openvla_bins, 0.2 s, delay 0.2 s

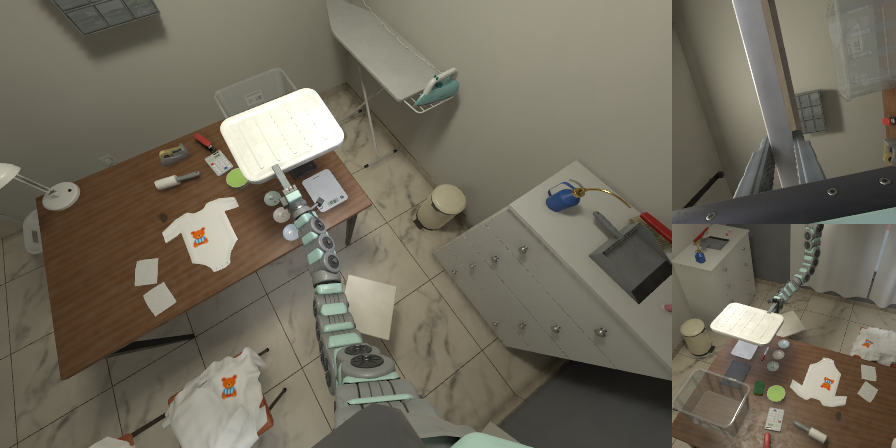R -209 -190 795, -51 -85 12, -10 20 97, 23. Base. Head -31 69. Camera 1833, 0 -36 -93

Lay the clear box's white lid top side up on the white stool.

128 128 128 128 128 128 0 79 131 128 128 128
